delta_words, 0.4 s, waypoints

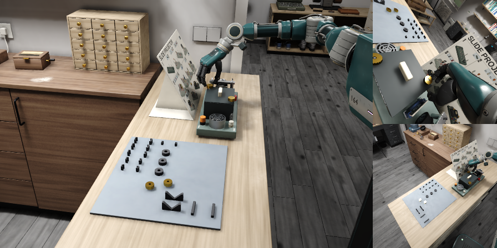R 109 558 1357, -1 100 -1, -92 -2 -38, 34, tips 15 23 124, 24 73 126, 6 71 125, -10 40 66, -21 39 59. Base. Camera 695, 1 49 87, 100 -2 0

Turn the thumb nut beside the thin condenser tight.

R left 14 near 38 tipaway 0 close 2t500500500i499497500m500499499r500500500l501500499 B500499499
